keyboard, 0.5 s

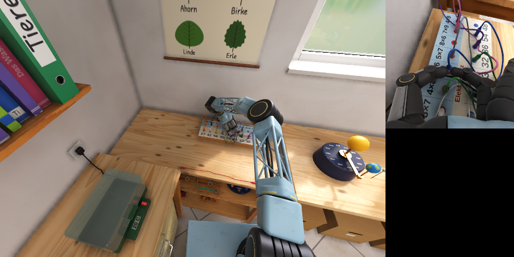R 333 858 857, 71 70 -10, -9 -5 -99, 4, tips 0 -16 159, 30 126 156, 0 11 161, -30 121 160. Base. Camera 931, 0 72 70, 100 0 0

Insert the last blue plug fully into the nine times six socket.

> f4 s1 x4
